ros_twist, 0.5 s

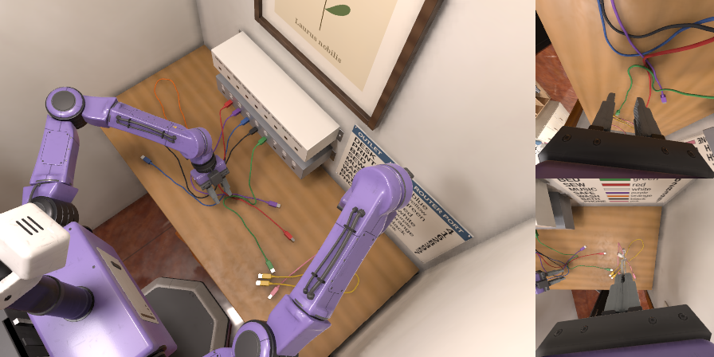R 595 -234 433, 4 1 -100, 19 -98 0, 4. L 462 118 108, -2 -47 -88, 100 -2 -1, 34. Base. Camera 290 -302 1220, 26 31 -91, 78 -63 1

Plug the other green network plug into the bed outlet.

right_twist: {linear: {x: -0.001, y: 0.000, z: 0.083}, angular: {x: 0.00, y: 0.00, z: 0.00}}
right_gripper: {position: 0.000}
left_twist: {linear: {x: -0.001, y: 0.000, z: 0.083}, angular: {x: 0.00, y: 0.00, z: 0.00}}
left_gripper: {position: 0.034}
cmd_vel: {linear: {x: 0.000, y: 0.000}, angular: {z: 0.000}}
